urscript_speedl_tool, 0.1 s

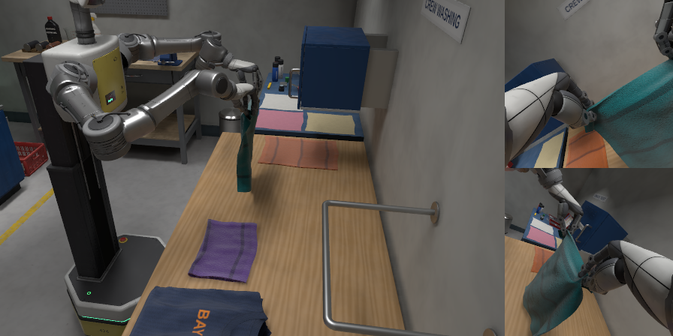R -13 530 1291, 25 93 29, 59 -38 71, 0, tips 18 48 133, 32 58 135, 6 63 138, -11 52 132. L 15 531 1500, 36 93 -11, -92 38 15, 0, tips 17 -41 135, 26 -54 136, 4 -53 135, -12 -51 132. Base. Camera 1749, 0 51 86, 100 -1 0

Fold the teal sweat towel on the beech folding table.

speedl(in_tool([-0.008, -0.010, -0.002, 0.00, 0.00, 0.00]), a=5) # right
rq_move(255) # right
set_thumb([0.000, 0.000, 0.000]) # right
set_index([0.000, 0.000, 0.000]) # right
set_middle([0.000, 0.000, 0.000]) # right
set_ring([0.000, 0.000, 0.000]) # right
speedl(in_tool([0.013, -0.001, 0.001, 0.00, 0.00, 0.00]), a=5) # left
rq_move(255) # left
set_thumb([0.000, 0.000, 0.000]) # left
set_index([0.000, 0.000, 0.000]) # left
set_middle([0.000, 0.000, 0.000]) # left
set_ring([0.000, 0.000, 0.000]) # left
set_base([0.000, -0.005, -0.01])
